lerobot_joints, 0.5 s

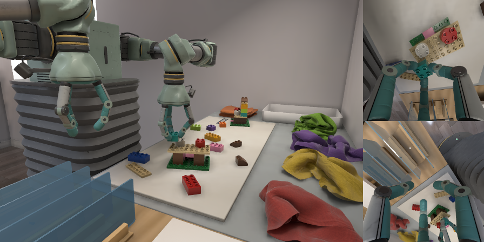R joints 87 63 -76 134 -126 123 99, 351 -282 190, 0 0 -100, -34 94 0, 47, tips 0 -31 146, 28 16 146, -27 16 147. L joints 85 12 -90 103 -129 109 76, 427 -20 112, -2 0 -100, 94 33 -2, 28, tips 0 20 144, 21 -10 146, -21 -10 146. Torso joints 358. Base. Camera 758 -608 317, -45 86 -24, 89 46 0
{"right_j1.pos": 87.3, "right_j2.pos": 63.2, "right_j3.pos": -76.0, "right_j4.pos": 134.3, "right_j5.pos": -125.8, "right_j6.pos": 123.5, "right_j7.pos": 98.5, "right_grip.pos": 33, "right_thumb_x.pos": 0.0, "right_thumb_y.pos": -31.3, "right_thumb_z.pos": 146.3, "right_index_x.pos": 27.7, "right_index_y.pos": 15.8, "right_index_z.pos": 146.2, "right_middle_x.pos": -27.2, "right_middle_y.pos": 15.6, "right_middle_z.pos": 146.7, "left_j1.pos": 85.5, "left_j2.pos": 11.6, "left_j3.pos": -90.3, "left_j4.pos": 103.1, "left_j5.pos": -129.0, "left_j6.pos": 108.9, "left_j7.pos": 75.7, "left_grip.pos": 20, "left_thumb_x.pos": 0.0, "left_thumb_y.pos": 20.3, "left_thumb_z.pos": 144.5, "left_index_x.pos": 20.8, "left_index_y.pos": -10.5, "left_index_z.pos": 145.6, "left_middle_x.pos": -20.9, "left_middle_y.pos": -9.9, "left_middle_z.pos": 145.7, "t1.pos": 357.8, "forward.pos": 0.0, "left.pos": 0.0, "turn_left.pos": 0.0}

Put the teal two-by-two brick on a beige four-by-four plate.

{"right_j1.pos": 87.3, "right_j2.pos": 63.2, "right_j3.pos": -76.0, "right_j4.pos": 134.2, "right_j5.pos": -125.8, "right_j6.pos": 123.5, "right_j7.pos": 98.5, "right_grip.pos": 33, "right_thumb_x.pos": 0.0, "right_thumb_y.pos": -31.4, "right_thumb_z.pos": 146.3, "right_index_x.pos": 27.1, "right_index_y.pos": 15.7, "right_index_z.pos": 146.3, "right_middle_x.pos": -26.8, "right_middle_y.pos": 15.4, "right_middle_z.pos": 146.3, "left_j1.pos": 85.5, "left_j2.pos": 11.9, "left_j3.pos": -90.3, "left_j4.pos": 103.3, "left_j5.pos": -129.0, "left_j6.pos": 108.8, "left_j7.pos": 75.6, "left_grip.pos": 10, "left_thumb_x.pos": 0.0, "left_thumb_y.pos": 10.5, "left_thumb_z.pos": 140.4, "left_index_x.pos": -0.4, "left_index_y.pos": -2.3, "left_index_z.pos": 135.6, "left_middle_x.pos": 0.7, "left_middle_y.pos": -2.4, "left_middle_z.pos": 135.7, "t1.pos": 357.8, "forward.pos": 0.0, "left.pos": -0.1, "turn_left.pos": 0.0}
